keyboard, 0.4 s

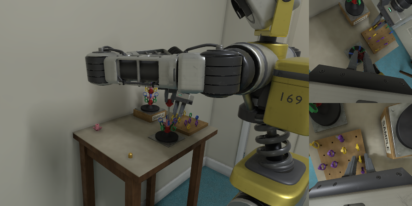R 138 414 1063, -23 94 -25, -74 0 68, 24. L 76 269 876, -2 88 47, 100 0 5, 17. Base. Camera 454, 2 31 95, 100 -5 0

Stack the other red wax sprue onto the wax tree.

L> f48 x3
